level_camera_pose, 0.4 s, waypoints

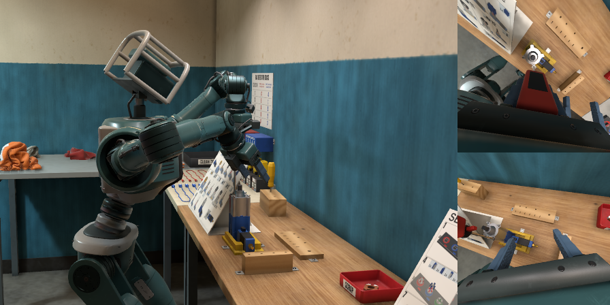R 83 289 1560, 49 76 42, 65 0 -76, 77. L 23 237 1706, 0 100 0, 65 0 -76, 42. Base. Camera 548, 0 14 99, 100 -2 0
R521572640549576542565500424077 L506559676500600500565500424042 B500500500

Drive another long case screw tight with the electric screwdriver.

L506562677500600500565501424032
